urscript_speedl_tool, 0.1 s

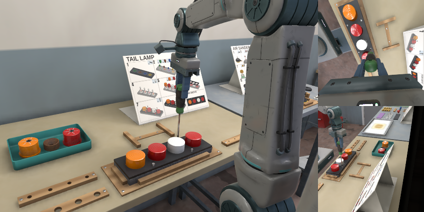R 91 272 755, 0 100 1, -38 -1 93, 31. Base. Camera 1351, 2 40 92, 100 -6 0

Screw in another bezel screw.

speedl(in_tool([0.004, -0.004, -0.002, -0.06, 0.03, -2.21]), a=5)
rq_move(205)
set_base([0.000, 0.000, 0.00])
